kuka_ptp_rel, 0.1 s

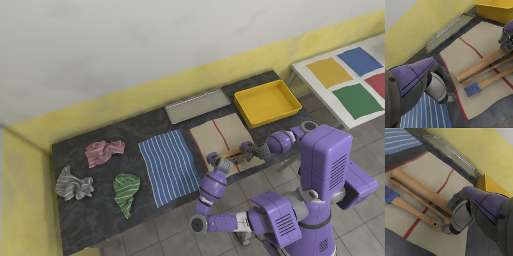R joints 100 20 -92 116 -138 93 -84, 435 33 72, -11 1 -99, 99 -1 -11, 46, tips 15 17 124, 21 77 125, 4 77 125, -12 78 122. L joints 53 62 -23 133 52 -92 48, 426 250 135, -13 0 -99, -99 0 13, 28, tips 15 -25 124, 21 -67 125, 4 -69 125, -12 -70 122. Torso joints 429. Base. Camera 98 532 1308, 45 -19 -87, -38 -92 0

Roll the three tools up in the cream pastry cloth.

R: PTP_REL {A1 -0.28, A2 1.03, A3 -0.64, A4 2.45, A5 -1.02, A6 0.93, A7 1.42}
R: GRIP(46.0)
L: PTP_REL {A1 -2.30, A2 0.01, A3 -0.66, A4 1.36, A5 -2.63, A6 1.27, A7 1.33}
L: GRIP(29.2)
